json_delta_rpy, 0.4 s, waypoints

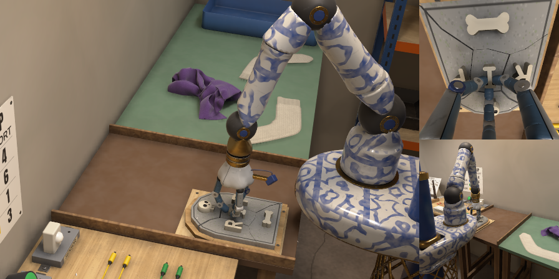R 379 104 48, -1 -1 -100, 54 84 -1, 12, tips 0 -11 147, 13 8 146, -14 8 146. Base. Camera 255 1440 1083, 13 -84 -53, -98 -20 9

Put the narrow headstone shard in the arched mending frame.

{"arm": {"position": {"x": 0.0, "y": 0.1, "z": 5.7}, "grip": 0.28, "thumb": {"thumb_x": 0.0, "thumb_y": -15.7, "thumb_z": -0.3}, "index": {"index_x": 11.1, "index_y": 6.1, "index_z": -0.1}, "middle": {"middle_x": -10.9, "middle_y": 7.1, "middle_z": -0.1}}, "base": {"forward": 0.2, "left": 0.0, "turn_left": 0.0}}
